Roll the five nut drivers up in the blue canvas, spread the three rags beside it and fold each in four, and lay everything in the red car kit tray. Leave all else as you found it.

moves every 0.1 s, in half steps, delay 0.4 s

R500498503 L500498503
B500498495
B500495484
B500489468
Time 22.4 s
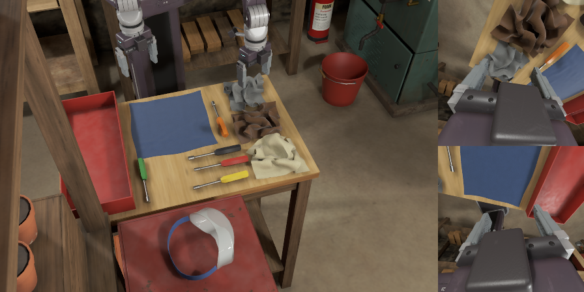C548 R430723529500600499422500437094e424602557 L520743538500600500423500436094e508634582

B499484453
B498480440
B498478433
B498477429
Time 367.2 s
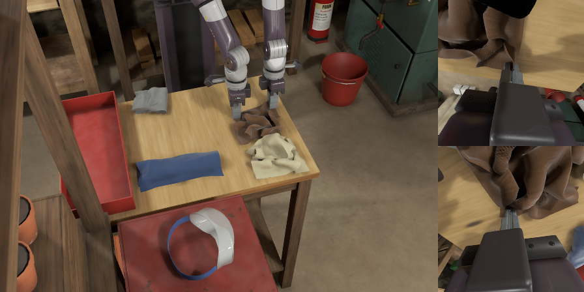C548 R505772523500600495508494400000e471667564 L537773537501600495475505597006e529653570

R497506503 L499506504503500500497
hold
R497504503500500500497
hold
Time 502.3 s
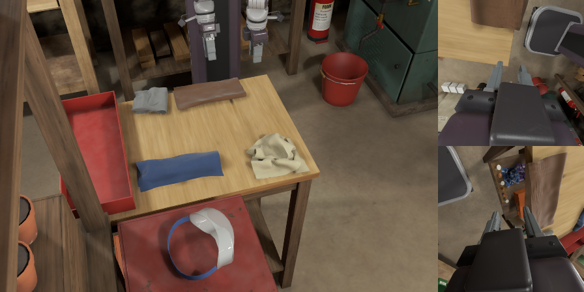C548 R484762591511590457522456413050e492644598 L523752577500600501475499597035e530633610

R508504496490500497503 L490500481
R516510490483500496500 L482504459
R514508493487500497500 L486504467
R507502498494500498500 L495500488
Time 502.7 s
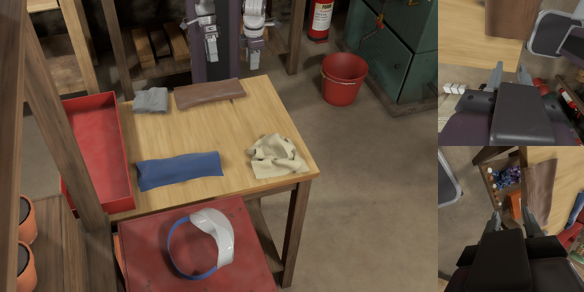C548 R486764590513585449521448417050e496650601 L521753570500600501475499597035e528637607

L498498499
R507504498491500498500 L492500488500500500500
R516512490483500496503 L483506470
R527518484478500495500 L480514462502500501500
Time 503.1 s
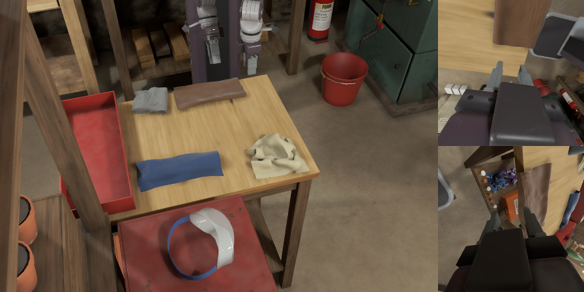C548 R488765588515580442520440422053e499655604 L518754564500600501475499597035e527641604

R500498500500500500500 L502498501500500500500
L500500503
hold
hold
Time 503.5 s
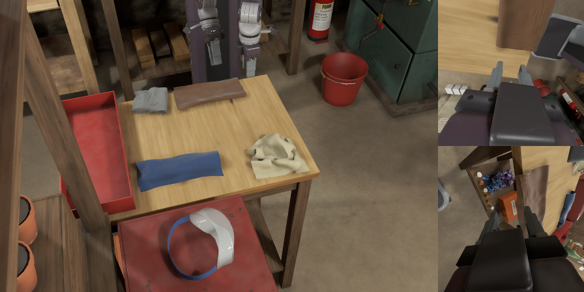C548 R489766588516577439519437425056e501658606 L517754562500600501475499597035e526643603

hold
R500498500498498499503 L500500500498500506500
R500498500498496499500 L500500500497500513500
R502500501497494500500 L501500498496500520500
R502498501497494500500 L502502494493500523500
R502498501497494500500 L504502493492500525500
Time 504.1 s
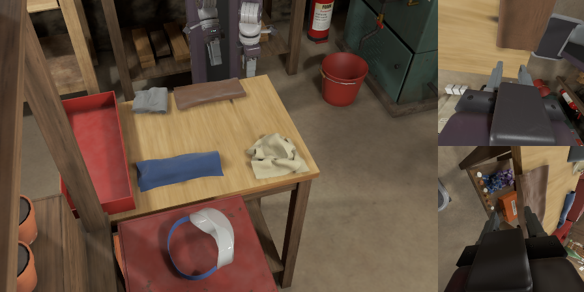C548 R489766587516578439519437425056e501658606 L517754562500600501475499597035e526643603

R500500500496494499500 L501502493495500525500
R503502497494494498500 L499504492495500525500
R505502497493494496497 L496508489495500525500
R511504496490494497497 L493510486494498526500
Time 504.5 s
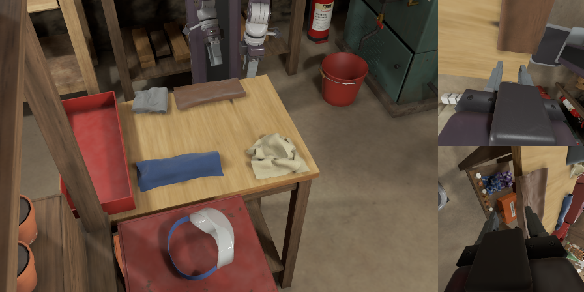C548 R489766587518576438522436427059e500659605 L517755561487599498475498597035e531643603

R515506494490494497500 L489510485494498526500
R519508493490496497500 L489510485496500523500
R521508491488496495500 L489512488496500520500
R522512490487496494500 L489512488496500517500
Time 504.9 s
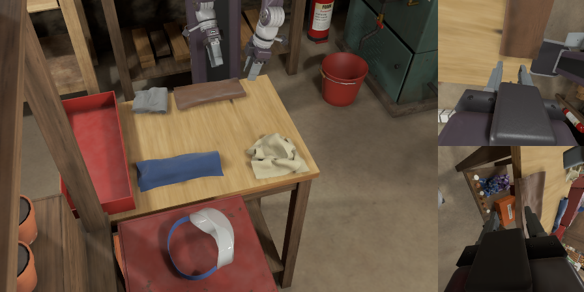C548 R490767586522574436524432430056e499662605 L517756558469595495476498597035e538646603

R525512489487498494503 L489514491496500515500
R529514488488498495500 L491514492495500512500
R530514486488498495500 L491514495497498510500
R526512488490498497500 L493512496498498509500
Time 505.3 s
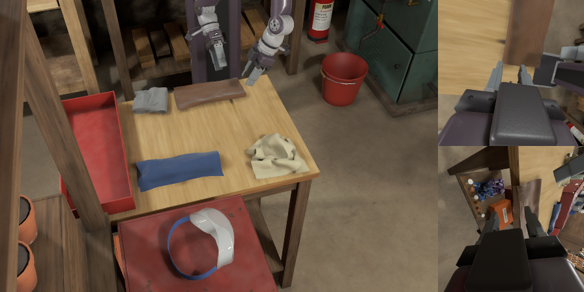C548 R494769584526568431524426437056e500667607 L515759555454588492476496597035e542654603

R519508493494500498500 L494510498
R510504498496500499500 L496504499499500502500
R503500500
hold
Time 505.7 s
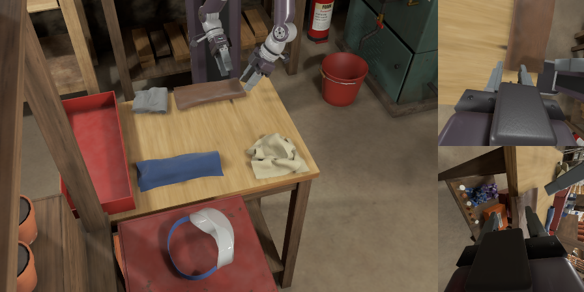C548 R500772581530560426522420444059e503673610 L513762553446583489476497597035e544660602

hold
R499498502
hold
L500498500
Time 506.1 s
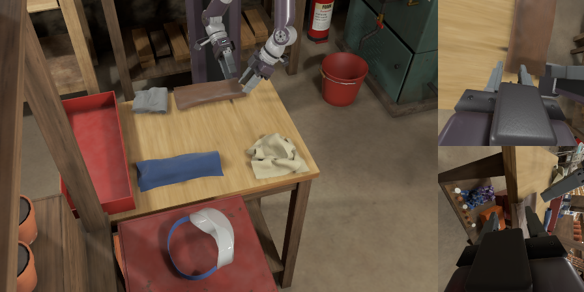C548 R503773580531557424521418447059e504676612 L512764552444582488475497597035e544663602

R500498500
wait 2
R499498502
hold
L497502500
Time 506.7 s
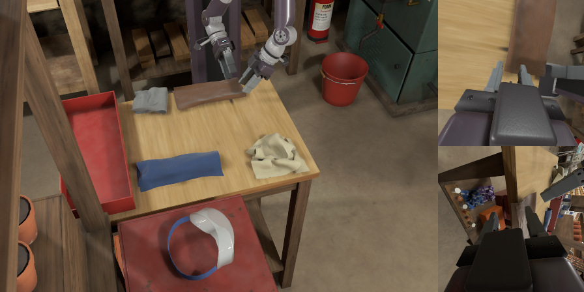C548 R503773580531557424522418447059e504676612 L512764552444582488475497597035e544663602

L493510499
L490516497
L488520495
L488522498
L488516498
L492510501
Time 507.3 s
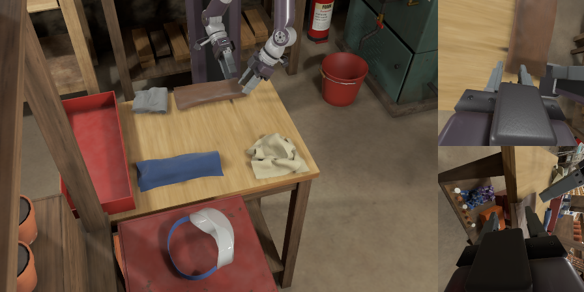C548 R503773580531557424522418447059e504676612 L512765552444582489475497597035e543664602

hold
hold
L500498500
hold
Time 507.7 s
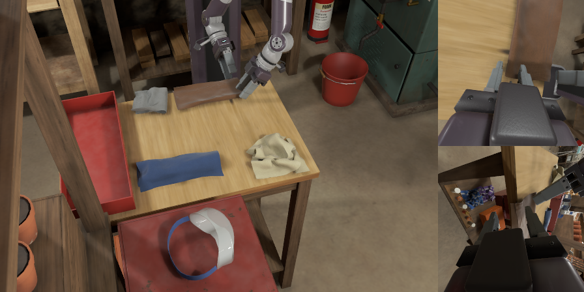C548 R503773580531557424522418447059e504676612 L509770551444582489475497597035e542669601

hold
hold
hold
L499500502
hold
